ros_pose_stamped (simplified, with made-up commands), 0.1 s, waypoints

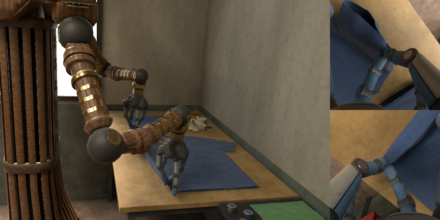R 460 -279 860, -13 0 -99, 99 0 -13, 0, tips 0 -9 180, 116 0 177, 0 10 179, -115 0 177. L 371 224 932, -11 0 -99, -99 0 11, 0, tips 0 9 180, 116 0 177, 0 -9 180, -116 0 177. Base. Camera 141 -1437 1484, 23 94 -26, 97 -22 7
right_pose: {position: {x: 0.4600, y: -0.2788, z: 0.8596}, orientation: {x: -0.706, y: -0.705, z: 0.043, w: 0.046}}
right_gripper: {position: 0.0000}
right_thumb: {thumb_x: 0.0000, thumb_y: -0.0089, thumb_z: 0.1798}
right_index: {index_x: 0.1156, index_y: 0.0000, index_z: 0.1773}
right_middle: {middle_x: 0.0003, middle_y: 0.0100, middle_z: 0.1793}
right_ring: {ring_x: -0.1155, ring_y: 0.0000, ring_z: 0.1770}
left_pose: {position: {x: 0.3712, y: 0.2238, z: 0.9323}, orientation: {x: 0.707, y: -0.705, z: -0.037, w: 0.040}}
left_gripper: {position: 0.0000}
left_thumb: {thumb_x: 0.0000, thumb_y: 0.0094, thumb_z: 0.1799}
left_index: {index_x: 0.1160, index_y: 0.0000, index_z: 0.1768}
left_middle: {middle_x: -0.0002, middle_y: -0.0090, middle_z: 0.1798}
left_ring: {ring_x: -0.1160, ring_y: 0.0000, ring_z: 0.1768}
base: {forward: 0.0000, left: 0.0000, turn_left: 0.000}

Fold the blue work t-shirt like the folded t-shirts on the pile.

right_pose: {position: {x: 0.4679, y: -0.2791, z: 0.8660}, orientation: {x: -0.706, y: -0.704, z: 0.054, w: 0.056}}
right_thumb: {thumb_x: 0.0000, thumb_y: 0.0247, thumb_z: 0.1550}
right_index: {index_x: 0.1156, index_y: 0.0000, index_z: 0.1765}
right_middle: {middle_x: 0.0003, middle_y: -0.0334, middle_z: 0.1414}
right_ring: {ring_x: -0.1152, ring_y: 0.0000, ring_z: 0.1772}
left_pose: {position: {x: 0.3938, y: 0.2239, z: 0.9481}, orientation: {x: 0.708, y: -0.705, z: -0.033, w: 0.034}}
left_thumb: {thumb_x: 0.0000, thumb_y: -0.0247, thumb_z: 0.1548}
left_index: {index_x: 0.1157, index_y: 0.0000, index_z: 0.1769}
left_middle: {middle_x: -0.0002, middle_y: 0.0373, middle_z: 0.1397}
left_ring: {ring_x: -0.1157, ring_y: 0.0000, ring_z: 0.1769}
base: {forward: 0.0002, left: 0.0000, turn_left: 0.000}
